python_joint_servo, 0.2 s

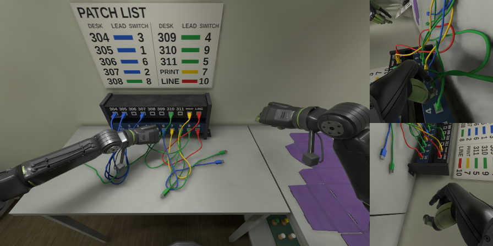R joints 27 52 -2 125 57 -78 -44, 492 -309 1007, 63 -33 -71, 46 89 0, 15, tips 15 26 124, 15 68 125, 6 43 75, -10 40 66, -21 39 60. L joints 55 55 -71 109 51 -26 -47, 553 142 879, 82 -1 -58, 1 100 -1, 0, tips 15 -38 123, 17 -53 125, 6 -44 66, -10 -42 58, -22 -41 53. Torso joints 375. Base. Head 0 42. Camera 104 -1 1351, 75 0 -66, 0 -100 0
right.servo_j([0.463, 0.905, -0.036, 2.184, 1.000, -1.360, -0.767])
right.gripper.move(0.015)
right.move_thumb(0.015, 0.026, 0.124)
right.move_index(0.015, 0.068, 0.125)
right.move_middle(0.006, 0.043, 0.075)
right.move_ring(-0.010, 0.040, 0.066)
right.move_little(-0.021, 0.039, 0.060)
left.servo_j([0.965, 0.952, -1.232, 1.904, 0.896, -0.448, -0.824])
left.gripper.move(0.000)
left.move_thumb(0.015, -0.038, 0.123)
left.move_index(0.017, -0.053, 0.125)
left.move_middle(0.006, -0.044, 0.066)
left.move_ring(-0.010, -0.042, 0.058)
left.move_little(-0.022, -0.041, 0.053)
torso.move(0.375)
base.move(0.000, 0.000, 0.000)
head.move(0.000, 0.726)

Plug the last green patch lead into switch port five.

right.servo_j([0.461, 0.906, -0.034, 2.185, 1.000, -1.360, -0.767])
right.move_ring(-0.010, 0.041, 0.066)
right.move_little(-0.021, 0.039, 0.059)
left.servo_j([0.953, 0.957, -1.219, 1.923, 0.872, -0.455, -0.805])
left.gripper.move(0.010)
left.move_thumb(0.015, -0.026, 0.124)
left.move_index(0.015, -0.067, 0.125)
left.move_middle(0.006, -0.043, 0.073)
left.move_ring(-0.010, -0.040, 0.064)
left.move_little(-0.022, -0.040, 0.056)
